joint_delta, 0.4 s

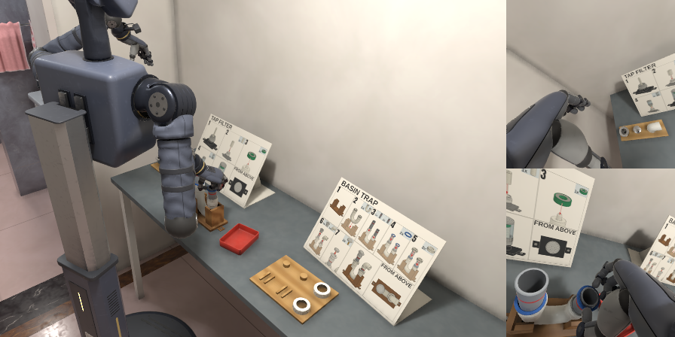R joints -15 13 -33 123 -32 -84 81, 364 -146 163, 14 14 -98, 73 -69 0, 22, tips 17 21 107, 17 71 108, 6 44 68, -10 42 60, -21 41 54. L joints 73 63 -45 124 69 -97 50, 484 273 545, 0 0 -100, -100 0 0, 96, tips 15 12 123, 21 -106 124, 4 -106 125, -13 -107 122, -28 -104 102. Torso joints 919. Base. Camera -703 -885 1001, 77 41 -50, 48 -87 3

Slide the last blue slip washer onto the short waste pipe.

R431554527502509683628497t499501499i501497499m500500500l500500500 L500500500499500500499500 B500500500
